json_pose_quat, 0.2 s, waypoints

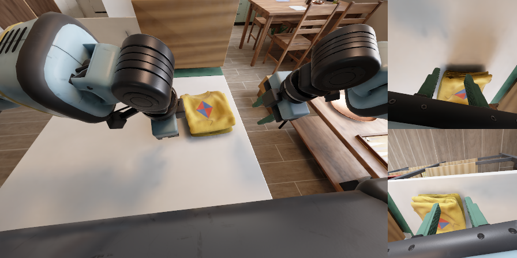R 459 -238 944, 34 10 -94, -94 -6 -34, 49. L 437 37 949, 35 -1 -94, 93 9 34, 49. Base. Head -6 54. Camera 205 -7 1242, 58 -6 -81, -10 -100 0
{"right": {"position": [0.459, -0.238, 0.944], "rotation": [0.153, -0.721, 0.670, -0.092], "gripper": 0.049}, "left": {"position": [0.437, 0.037, 0.949], "rotation": [0.134, 0.663, 0.728, 0.115], "gripper": 0.049}, "base": [0.000, 0.000, 0.000], "head": [-0.100, 0.948]}

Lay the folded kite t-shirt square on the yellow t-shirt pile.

{"right": {"position": [0.469, -0.262, 0.954], "rotation": [0.149, -0.721, 0.670, -0.091], "gripper": 0.053}, "left": {"position": [0.448, 0.072, 0.960], "rotation": [0.132, 0.663, 0.728, 0.112], "gripper": 0.053}, "head": [-0.111, 0.947]}
